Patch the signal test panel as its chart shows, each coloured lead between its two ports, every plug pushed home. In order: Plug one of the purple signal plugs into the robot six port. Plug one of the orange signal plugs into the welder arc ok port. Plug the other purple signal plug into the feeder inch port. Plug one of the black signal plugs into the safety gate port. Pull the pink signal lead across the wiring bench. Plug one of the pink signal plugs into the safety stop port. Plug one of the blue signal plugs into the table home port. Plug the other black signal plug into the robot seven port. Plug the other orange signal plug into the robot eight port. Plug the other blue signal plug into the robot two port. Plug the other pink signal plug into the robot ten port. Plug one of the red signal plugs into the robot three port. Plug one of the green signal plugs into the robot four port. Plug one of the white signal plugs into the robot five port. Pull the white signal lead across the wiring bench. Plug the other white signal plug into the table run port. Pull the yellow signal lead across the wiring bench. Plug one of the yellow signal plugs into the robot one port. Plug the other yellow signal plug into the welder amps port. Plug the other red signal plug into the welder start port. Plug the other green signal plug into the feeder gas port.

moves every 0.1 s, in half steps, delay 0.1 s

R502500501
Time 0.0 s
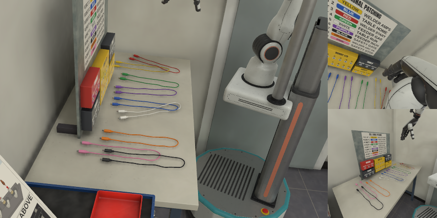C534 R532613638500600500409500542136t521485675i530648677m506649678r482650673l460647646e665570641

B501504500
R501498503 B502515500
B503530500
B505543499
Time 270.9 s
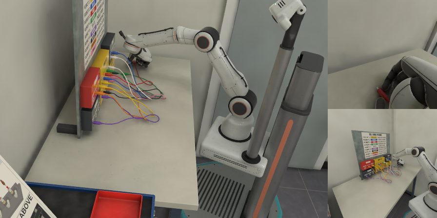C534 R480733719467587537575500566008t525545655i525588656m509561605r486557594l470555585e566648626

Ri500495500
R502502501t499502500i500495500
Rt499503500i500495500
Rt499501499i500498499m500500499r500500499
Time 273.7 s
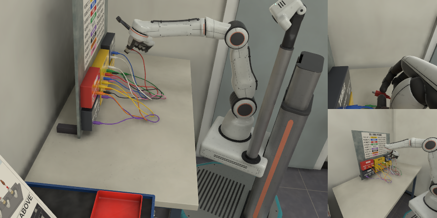C534 R476684655461585536549487586000t524552654i528579657m510564589r486561579l469559572e592629600

R495502397501488498500
R495502397501488498500
R495502397503488499500
R494502399504490497500
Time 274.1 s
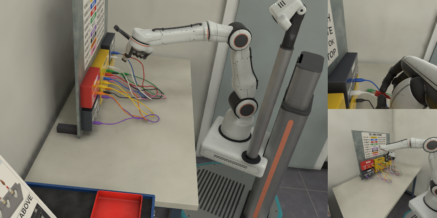C534 R475684632459585534542484589000t524552654i528579657m510564589r486561579l469559572e593629595

R494502399502490496500
R492502398501488498500
R493500396501488498500t504514494
R495500397501488498500
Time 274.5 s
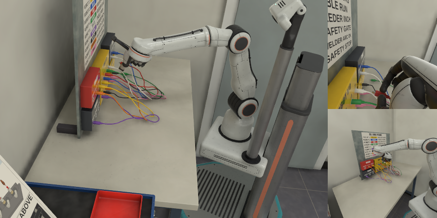C534 R473684609458584534534480592000t524552654i528579657m510564589r486561579l469559572e590630589

R495500397504488497500
R493500396504488497500
R492502398501488498500t504512494i501487492m500500499
R494500399501488498500t504513493i501486491
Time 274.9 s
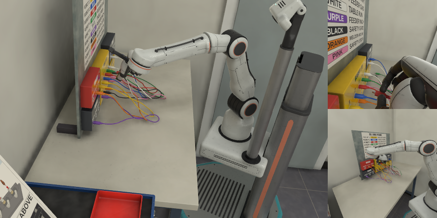C534 R471684586457584533526477594000t525552654i528579657m510564589r486561579l469559572e585634581

R493500396503488499500i502486492
R492500398503488499500
R493502401503488499500t504514494
R493504401503488499500
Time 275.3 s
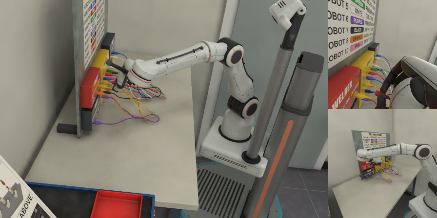C534 R469684563456584531518474595000t525552654i526579657m510564589r486561579l469559572e580639571

R485514412501490498500
R478526431501492498500
R475534461500494500500
R478532487
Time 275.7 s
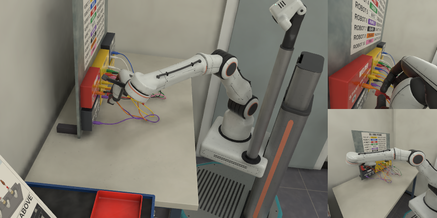C534 R466687543455584530511472595000t525552654i526579657m510564589r486561579l469559572e574648560

R486516502
R496504503
hold
Rt504510496i502490494
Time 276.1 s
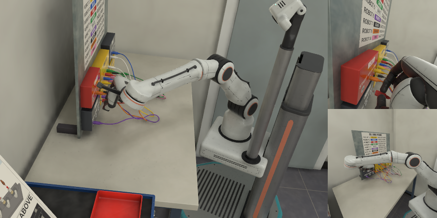C534 R462692542455584529510472596000t525552654i526579657m510564589r486561579l469559572e572651558

Rt503505498i501494497
hold
R501498503
R500498504t501506498
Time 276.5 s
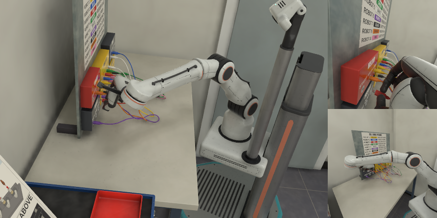C534 R462692541454584529509472596000t527551654i526579657m510564589r486561579l469559572e572651558

hold
hold
hold
hold
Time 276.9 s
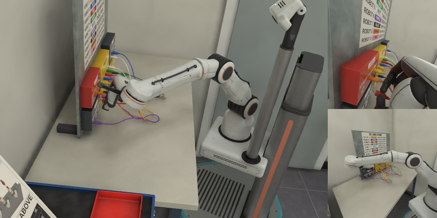C534 R462692542454584529509472596000t527551655i526579657m510564589r486561579l469559572e572651559

hold
R495498502500490496500
R485496504500482491500
R482494505500482491500i501493496
R481494502499486493500t501508496i501492495
